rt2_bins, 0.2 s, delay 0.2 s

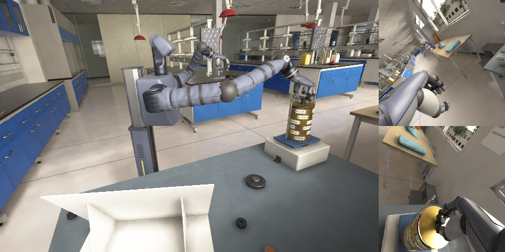R 775 -109 316, 8 -1 -100, 98 -18 8, 10, tips 16 33 124, 24 58 125, 6 58 126, -10 43 56, -22 42 51. L 420 345 427, 26 5 -97, -94 -21 -26, 24, tips 15 -27 124, 21 -66 126, 4 -66 125, -13 -67 122, -27 -69 109. Base. Camera 337 -1061 574, -12 92 -38, 99 11 -5

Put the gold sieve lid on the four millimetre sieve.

0 127 128 127 128 128 128 250 127 120 130 129 131 129 128 132 130 128 128 128 128 128 128 128 128 128 128 128 128 191 128 128 128 128 128 128 128 128 128 128 128 128 128 128 128 128 128 128
